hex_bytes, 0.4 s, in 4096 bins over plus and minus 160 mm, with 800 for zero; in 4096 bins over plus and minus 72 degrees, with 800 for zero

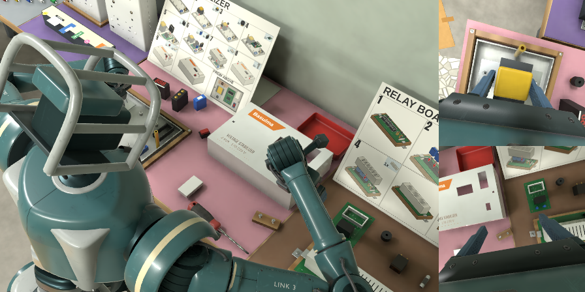R 191 1041 774, 28 91 31, 75 0 -66, 110. L -330 1173 1171, -26 94 23, 67 0 74, 68. Base. Camera 1214, 0 76 65, 100 0 0

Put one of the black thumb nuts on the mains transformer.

80080080080080080000080980177C80080080061D800800800
